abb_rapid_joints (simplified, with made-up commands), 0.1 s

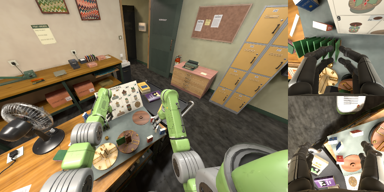R joints 7 -24 93 48 106 164 9, 469 -248 210, 0 0 -100, 0 100 0, 126, tips 18 -74 147, 18 74 147, -18 74 147, -18 -74 147. L joints -7 46 33 12 129 119 -106, 660 170 140, -7 20 -98, 29 -93 -21, 13, tips 19 14 146, 18 -15 147, -18 -14 146, -18 15 147. Torso joints 844. Base. Head -14 40. Camera 117 -21 800, 74 -18 -64, -24 -97 0
T_ROB_R: MoveAbsJ [7.4,-23.6,93.2,48.5,106.0,163.8,8.6], v10, fine, tool0;
T_ROB_R: g_MoveTo 126.1;
T_ROB_R: Set_thumb [18.4,-73.8,146.7];
T_ROB_R: Set_index [18.4,73.6,146.7];
T_ROB_R: Set_middle [-18.4,73.6,146.7];
T_ROB_R: Set_ring [-18.4,-73.6,146.7];
T_ROB_L: MoveAbsJ [-7.5,45.8,33.3,12.3,128.6,119.0,-106.3], v10, fine, tool0;
T_ROB_L: g_MoveTo 12.8;
T_ROB_L: Set_thumb [18.5,14.3,146.4];
T_ROB_L: Set_index [18.4,-14.5,146.7];
T_ROB_L: Set_middle [-18.4,-13.9,146.4];
T_ROB_L: Set_ring [-18.4,14.5,146.6];
Set_torso [843.8];
Set_base [0.0,0.0,0.0];
Set_head [-13.7,40.0];

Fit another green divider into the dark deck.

T_ROB_R: MoveAbsJ [7.4,-23.7,93.3,48.5,105.9,163.8,8.6], v10, fine, tool0;
T_ROB_L: MoveAbsJ [-7.5,45.8,31.9,12.9,129.3,117.7,-105.5], v60, fine, tool0;
T_ROB_L: g_MoveTo 12.7;
T_ROB_L: Set_thumb [18.5,14.4,146.4];
T_ROB_L: Set_index [18.4,-14.9,146.7];
T_ROB_L: Set_middle [-18.4,-14.0,146.4];
T_ROB_L: Set_ring [-18.4,13.9,146.6];
